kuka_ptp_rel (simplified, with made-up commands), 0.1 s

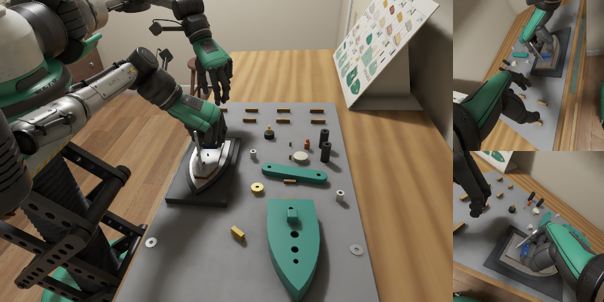R joints 99 27 -98 119 49 -79 99, 447 38 57, 0 13 -99, 100 2 1, 16, tips 15 25 124, 16 67 126, 6 45 63, -10 42 56, -22 42 51. L joints 104 83 -96 129 91 -52 -1, 423 201 93, 0 0 -100, -68 73 0, 62, tips 15 -8 125, 24 -85 126, 6 -85 126, -10 -41 66, -22 -39 60. Torso joints 230. Base. Camera 615 -492 442, -19 78 -60, 98 18 -9

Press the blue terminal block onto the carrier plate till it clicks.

R: PTP_REL {A1 0.23, A2 0.10, A3 0.34, A4 0.20, A5 0.37, A6 -0.27, A7 -0.13}
R: GRIP(0.9)
L: PTP_REL {A1 0.03, A2 0.06, A3 0.02, A4 0.12, A5 -0.05, A6 -0.02, A7 0.07}
